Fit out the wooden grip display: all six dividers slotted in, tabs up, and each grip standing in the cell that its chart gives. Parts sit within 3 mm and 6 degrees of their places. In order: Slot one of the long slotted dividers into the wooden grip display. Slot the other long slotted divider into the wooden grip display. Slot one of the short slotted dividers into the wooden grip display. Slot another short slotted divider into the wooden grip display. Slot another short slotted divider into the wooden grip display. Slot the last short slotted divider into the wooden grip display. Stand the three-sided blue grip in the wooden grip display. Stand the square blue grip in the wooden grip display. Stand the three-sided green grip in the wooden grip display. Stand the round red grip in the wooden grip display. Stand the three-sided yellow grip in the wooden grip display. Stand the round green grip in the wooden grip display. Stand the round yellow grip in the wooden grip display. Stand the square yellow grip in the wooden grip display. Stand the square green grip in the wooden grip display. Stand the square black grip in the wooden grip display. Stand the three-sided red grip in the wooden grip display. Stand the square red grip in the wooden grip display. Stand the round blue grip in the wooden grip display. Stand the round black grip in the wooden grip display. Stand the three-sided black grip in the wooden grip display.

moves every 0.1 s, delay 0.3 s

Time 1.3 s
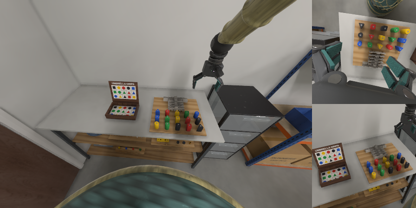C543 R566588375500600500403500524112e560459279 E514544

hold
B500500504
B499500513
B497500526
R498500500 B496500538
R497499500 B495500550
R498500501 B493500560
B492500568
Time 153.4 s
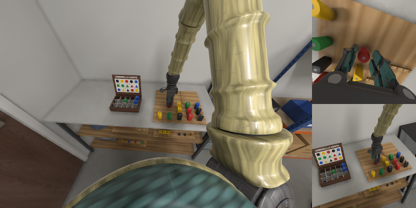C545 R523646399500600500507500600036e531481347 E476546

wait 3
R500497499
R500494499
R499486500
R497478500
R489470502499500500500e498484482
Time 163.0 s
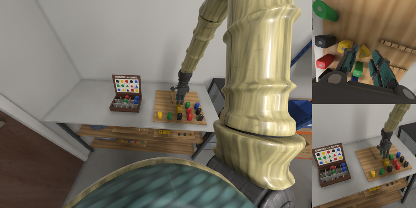C545 R542642398500600499507501600040e545477344 E476546

R500504500501500500500
hold
hold
R499499499500500500478
hold
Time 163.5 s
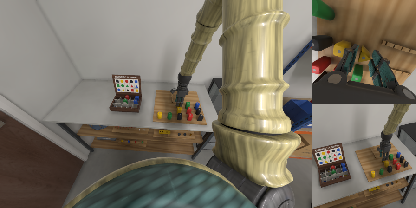C545 R541647398500600500507500600040e544481347 E476546

hold
R500500500
hold
R500500500500500500493
hold
R500500500500500500504
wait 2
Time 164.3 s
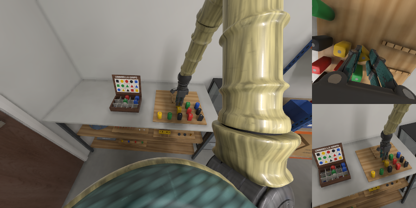C545 R541647398500600500507500600024e544481347 E476546

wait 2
R500498499
R500494499
R499487500
R497480500
R491472500e498483481
R482467499e492481477
R468470499e481484479
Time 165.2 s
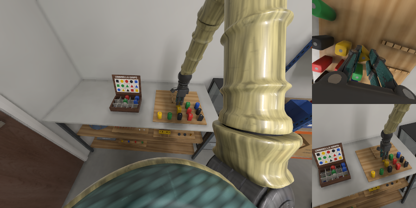C545 R541644398500600500507500600024e544479345 E476546

R456477499
R449486500
R447493500
R447497499
R446499499e469504497
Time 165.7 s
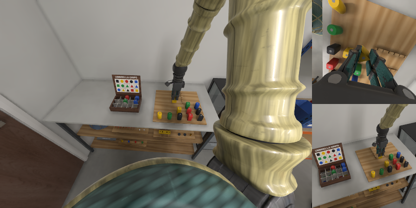C545 R529630398500600500507500600024e537470335 E476546

R445500499
R446500499
R446500499
R447500499
R446500499e471508496
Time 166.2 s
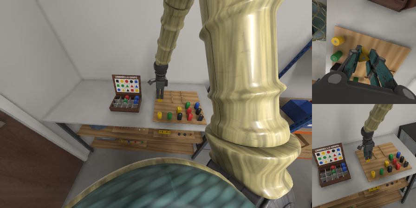C545 R500628398501600500507500600024e517472332 E476546

R446500499
R447500499
R446500499
R446499499
R447499499
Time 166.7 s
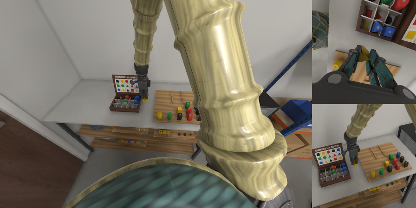C545 R471629397501600500507500600024e498476329 E476546

R447500499e474514495
R448500500e482513501
R452501499e491512508
R458501500e497511512
R468502500e496510509
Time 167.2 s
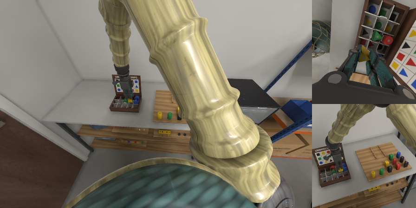C545 R443628397501600500507500600024e481483325 E476546

R477503500
R486504499
R493505499
R498504500
R500503500
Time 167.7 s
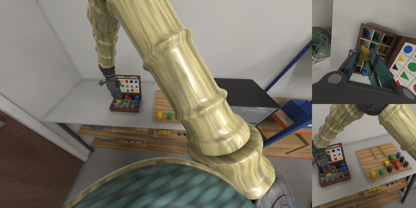C545 R423630396501600500507500600024e476489328 E476546

hold
hold
hold
hold
R500500500
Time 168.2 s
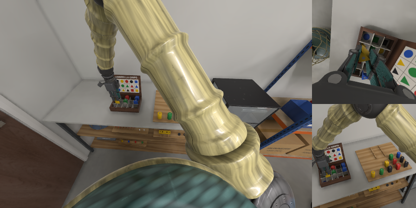C545 R421632396500600500507500600024e475491329 E476546

R501500500
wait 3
R500503499
R501508499
R501515500
R500521500
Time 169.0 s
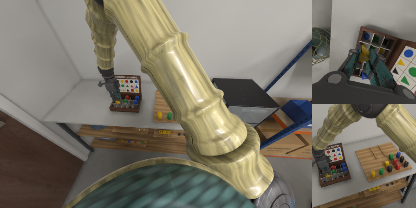C545 R421632396500600500507500600024e475491329 E476546

R500524500
R500522500
R500517500
R500512499
R500509500
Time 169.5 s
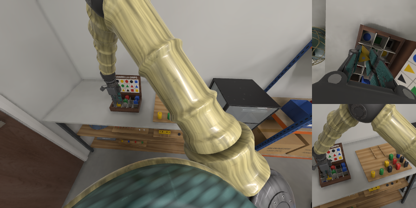C545 R421642396501600500507500600024e472496332 E476546

R500507500
R500504500
hold
hold
R500500499500500500510
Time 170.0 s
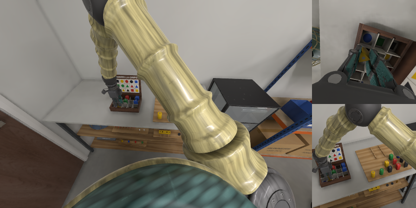C545 R421648396500600500507500600024e470500334 E476546

R500500500500500500506
R500500500
hold
hold
hold
R500498500
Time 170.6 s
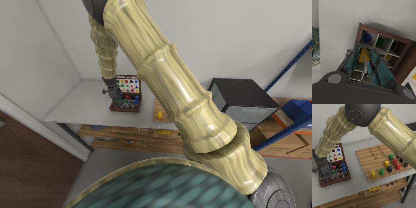C545 R421648396500600500507500600030e470500334 E476546

R500495500
R501488499e507492499
R505483498500500500514e511488497
R516481496e515482494
R527483492
R538487489
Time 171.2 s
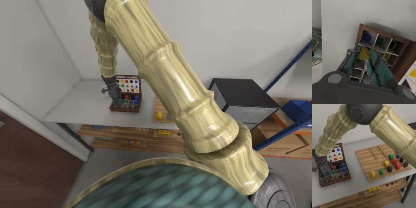C545 R422644396500600500507500600030e472498333 E476546

R546492487
R550496487
R552498486
R553499486
R553500486e533484503
